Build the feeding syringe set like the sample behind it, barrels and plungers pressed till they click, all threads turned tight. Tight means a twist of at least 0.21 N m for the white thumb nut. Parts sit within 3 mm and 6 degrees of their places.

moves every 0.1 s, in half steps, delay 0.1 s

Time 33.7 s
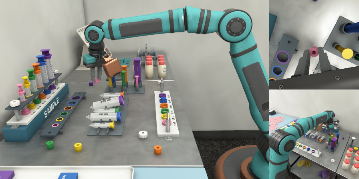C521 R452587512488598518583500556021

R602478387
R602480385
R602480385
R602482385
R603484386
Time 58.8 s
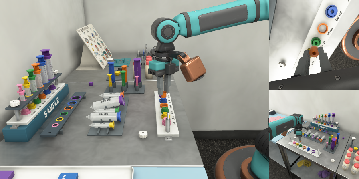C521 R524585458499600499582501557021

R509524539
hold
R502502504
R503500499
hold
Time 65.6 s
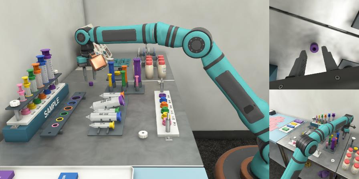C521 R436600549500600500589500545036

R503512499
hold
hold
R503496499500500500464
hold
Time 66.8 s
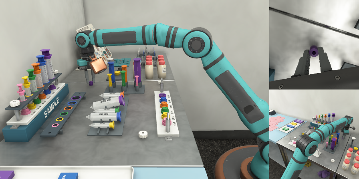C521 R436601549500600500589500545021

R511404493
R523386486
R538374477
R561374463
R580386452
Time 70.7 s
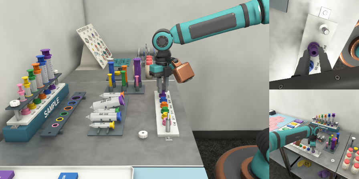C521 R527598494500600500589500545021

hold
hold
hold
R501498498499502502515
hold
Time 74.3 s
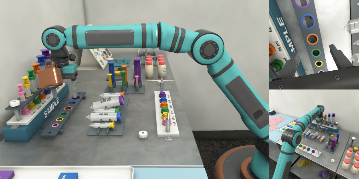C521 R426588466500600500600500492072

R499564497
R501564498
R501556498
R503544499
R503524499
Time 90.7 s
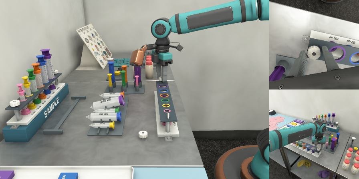C521 R527588509500600500548500412038

R503496499500366500500
R503498499500368500500
R503498499500368500500
R501498498501368498500
R501496498501368498500
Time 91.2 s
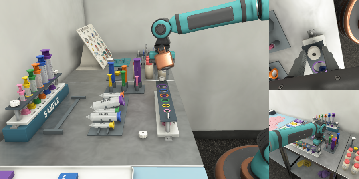C521 R528588509499600500599501487038

R501496498500368500500
R503498499500374500500
R503498499500414500500
R502498501501458498500
hold
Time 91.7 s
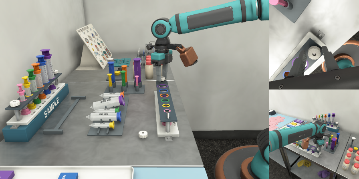C521 R528588509500600500559501581038

hold
hold
R504498498502500501485
hold
hold
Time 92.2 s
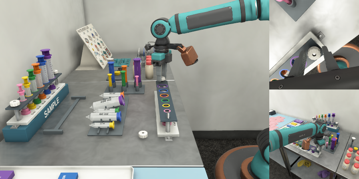C521 R527588509500600500555500583032

hold
R503498499500508500500
R503498499500546500492
R503498499500590500500
R501498498499622502500
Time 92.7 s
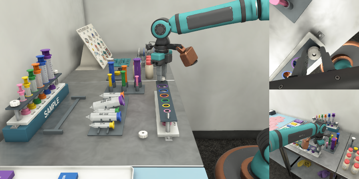C521 R527588509500600500562500579029

R501498498499632502500
R501498498499632502500
R501498498499632502500
R501496498499632502500
R501496498499632502500
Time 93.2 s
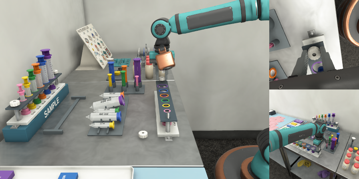C521 R528588509500600500598500481029

R501496498499632502500
R501496498499634502500
R501496498499634502500
R501496498499634502500
R501496498501632503500
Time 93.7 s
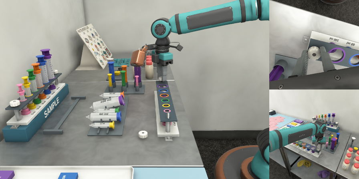C521 R528588509500600500533500405029

R501496498501624503500
R500496500502586501500
R500496500500542500500
hold
hold
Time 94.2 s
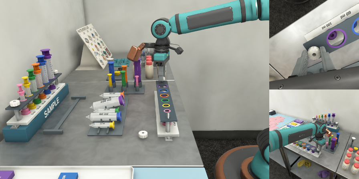C521 R528588509500600500465500406029

hold
R500496500501500503510
hold
R500498500
hold
R503498499500474500500
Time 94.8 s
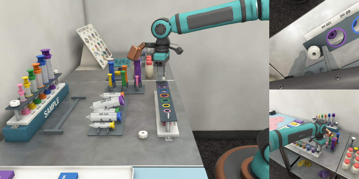C521 R527588509500600500464500407039

R503496499500430500500
R503498499500392500500
R501498498500372500500
R503498499500368500500
R503498499500366500500
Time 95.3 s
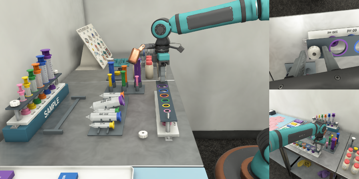C521 R527588509500600500519500402039

R503498499500368500500
R501498498500368500500
R501496498500368500500
R503496499500366500500
R503498499500366500500
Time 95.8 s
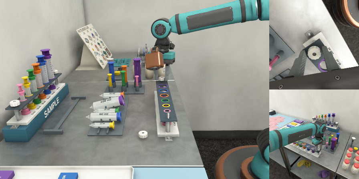C521 R527588509500600500594500467039

R503498499500368500500
R503498499501368498500
R503498499503368499500
R501498498502392501500
R501498498500436500500
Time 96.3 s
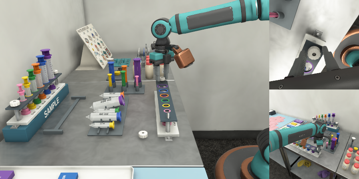C521 R528588509500600500576500565039

hold
hold
hold
R503496499500502500484
hold
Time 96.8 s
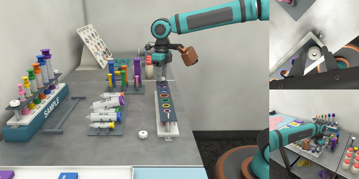C521 R527588509500600500555500584039

hold
hold
R503498499500508500493
R503498499500546500504
R503498499500590500500
R501498498500620500500
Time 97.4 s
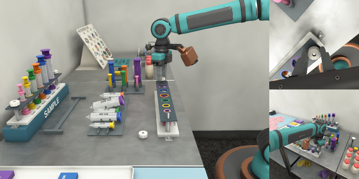C521 R527588509500600500562500578028

R501498498500630500500
R501496498500632500500
R501496498500634500500
R501496498500632500500
R501496498499632502500
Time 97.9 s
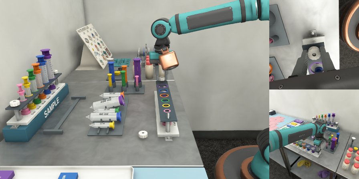C521 R528588509500600500600500491028

R501496498499632502500
R501496498499634502500
R501496498499634502500
R501496498499632502500
R501496498499632502500
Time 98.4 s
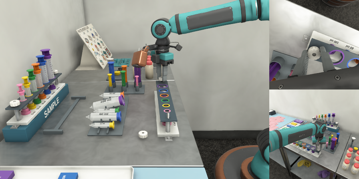C521 R528589509500600500542500409028

R501496498499624502500
R501496498499586502500
R500496500499542502500
hold
hold
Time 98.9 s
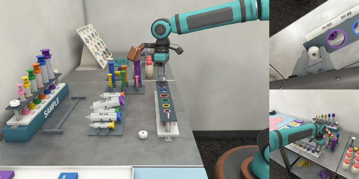C521 R528589509500600500465500406028

hold
R500496500501500503510
hold
hold
hold
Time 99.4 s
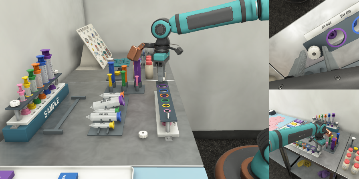C521 R527588509500600500464500407038

R503498499500474500500
R503498499500430500500
R501498498500392500500
R501498498500372500500
R503498499500368500500
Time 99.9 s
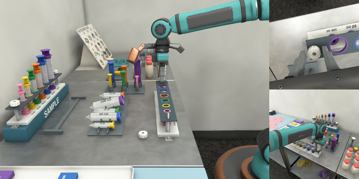C521 R527588509500600500508500400038

R503498499500366500500
R503498499500368500500
R503498499500368500500
R503498499500368500500
R503498499500366500500
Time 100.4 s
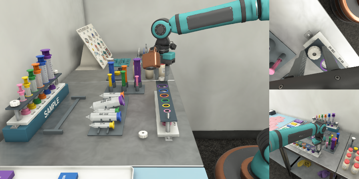C521 R527589509500600500590500457038

R501498498500368500500
R501498498501368498500
R503496499501368498500
R503496499503366499500
R503498499500392500500
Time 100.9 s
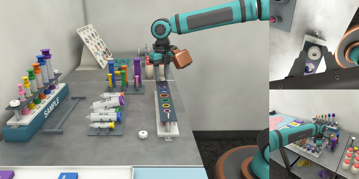C521 R527589509500600500582500557038

R501498498500436500500
hold
hold
hold
R503498499500502500485
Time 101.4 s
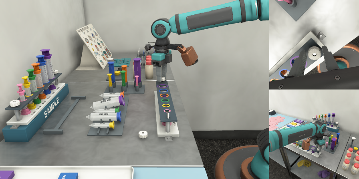C521 R527589509500600500555500584038

hold
hold
hold
R503498499500508500500
R503498499500546500492
R503498499500590500500
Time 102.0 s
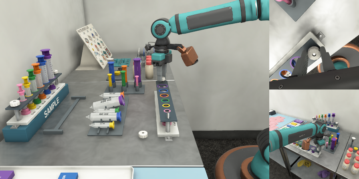C521 R527589509500600500556500583029

R503498499500620500500
R502498497500630500500
R502498497500632500500
R501498498500634500500
R501498498500632500500
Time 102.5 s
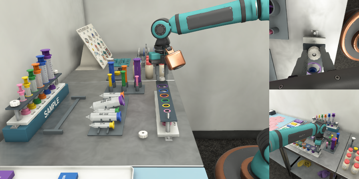C521 R528589509500600500599500512029

R501498498499632502500
R501498498499632502500
R501498498499634502500
R501496498499634502500
R499496497499632502500
